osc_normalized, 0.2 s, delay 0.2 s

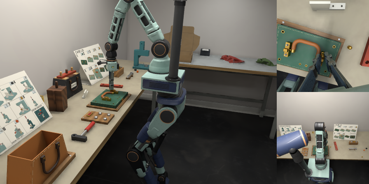R 368 -18 79, 0 1 -100, 57 -82 0, 16. Base. Camera -275 1439 638, 27 -90 -35, -95 -30 4

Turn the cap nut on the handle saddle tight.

[0.000, 0.000, 0.000, -0.004, 0.004, -0.721, 0.82, 0.000, 0.000, 0.000]
